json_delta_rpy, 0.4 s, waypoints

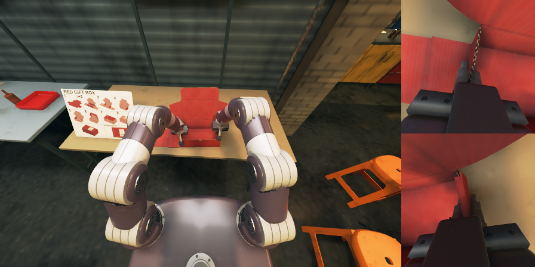R 570 -116 29, 34 0 -94, 0 -100 0, 13. L 563 120 25, 48 0 -88, 1 -100 0, 6. Base. Head 0 51. Camera 11 0 707, 62 0 -78, 0 -100 0

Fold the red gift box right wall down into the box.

{"right": {"position": {"x": -0.4, "y": -1.1, "z": -9.6}, "rotation": {"roll": 0.0, "pitch": 0.9, "yaw": -0.6}, "grip": 0.07}, "left": {"position": {"x": 1.5, "y": 2.1, "z": -2.7}, "grip": 0.28}}
